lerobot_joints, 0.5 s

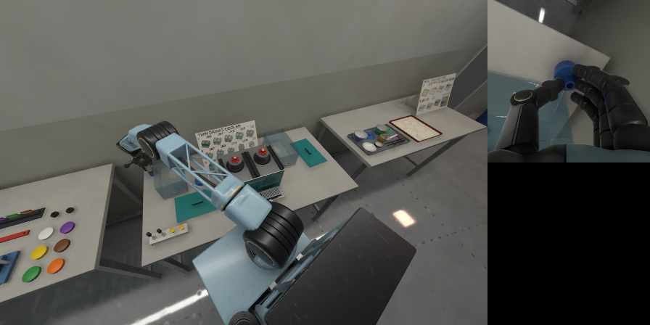R joints -14 76 7 50 -16 49 23, 953 238 63, 13 -6 -99, 99 4 13, 15, tips 0 -19 175, 30 14 177, 0 20 178, -30 15 176. Torso joints 587. Base. Camera 0 157 993, 49 -39 -78, -62 -79 0
{"j1.pos": -13.7, "j2.pos": 75.7, "j3.pos": 6.9, "j4.pos": 50.1, "j5.pos": -15.9, "j6.pos": 49.0, "j7.pos": 22.7, "grip.pos": 10, "thumb_x.pos": 0.0, "thumb_y.pos": -18.7, "thumb_z.pos": 175.0, "index_x.pos": 30.3, "index_y.pos": 14.5, "index_z.pos": 176.8, "middle_x.pos": 0.0, "middle_y.pos": 19.9, "middle_z.pos": 178.3, "ring_x.pos": -30.3, "ring_y.pos": 15.1, "ring_z.pos": 176.5, "t1.pos": 587.2, "forward.pos": 0.0, "left.pos": 0.0, "turn_left.pos": 0.0}

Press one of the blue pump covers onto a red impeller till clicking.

{"j1.pos": -13.6, "j2.pos": 72.7, "j3.pos": 6.9, "j4.pos": 52.0, "j5.pos": -15.6, "j6.pos": 50.0, "j7.pos": 22.5, "grip.pos": 0, "thumb_x.pos": 0.0, "thumb_y.pos": -10.4, "thumb_z.pos": 172.0, "index_x.pos": 30.3, "index_y.pos": 11.9, "index_z.pos": 176.0, "middle_x.pos": 0.0, "middle_y.pos": 9.4, "middle_z.pos": 175.6, "ring_x.pos": -30.3, "ring_y.pos": 11.7, "ring_z.pos": 176.4, "t1.pos": 587.1, "forward.pos": 0.0, "left.pos": 0.0, "turn_left.pos": 0.0}
